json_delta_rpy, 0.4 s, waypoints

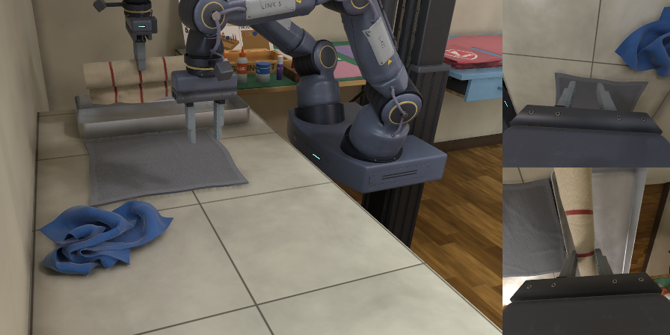R 623 -119 174, 0 -9 -100, 0 -100 9, 33. L 577 306 137, 0 0 -100, 100 0 0, 40. Base. Camera 812 1106 480, -34 -83 -44, -93 37 3

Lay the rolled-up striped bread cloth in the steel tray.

{"right": {"position": {"x": 0.0, "y": -0.9, "z": 0.3}, "rotation": {"roll": 0.2, "pitch": 0.0, "yaw": 0.0}, "grip": 0.27}, "left": {"position": {"x": 0.0, "y": -0.6, "z": 0.2}}, "base": {"forward": 0.0, "left": -17.8, "turn_left": 0.0}}
